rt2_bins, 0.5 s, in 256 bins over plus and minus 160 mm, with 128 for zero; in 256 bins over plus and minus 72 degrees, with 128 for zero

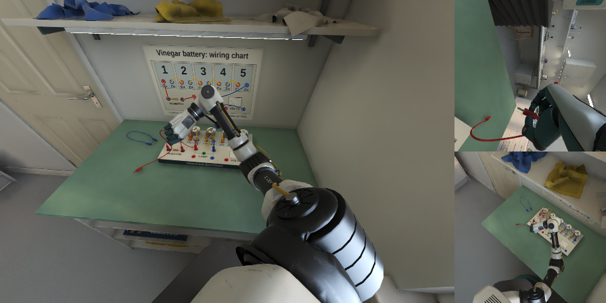R 550 -226 1075, 64 49 -58, -60 80 1, 2, tips 18 34 106, 18 57 108, 6 45 62, -10 43 56, -22 42 51. Base. Head -45 45. Camera 59 -62 1483, 49 -50 -72, -71 -71 1

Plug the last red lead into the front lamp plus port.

0 176 124 54 130 128 107 254 128 134 125 129 123 125 128 128 128 128 128 128 128 128 128 128 128 128 128 128
